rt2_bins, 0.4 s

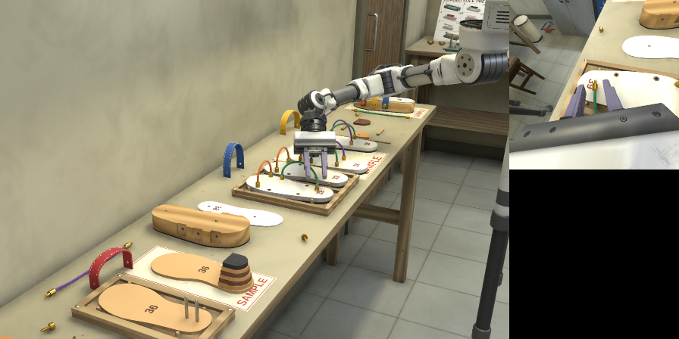R 576 312 70, -35 70 -62, 89 45 0, 32. Base. Camera 74 1677 659, 42 -83 -37, -89 -45 0

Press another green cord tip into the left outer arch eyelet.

0 126 128 123 135 132 115 199 128 128 128
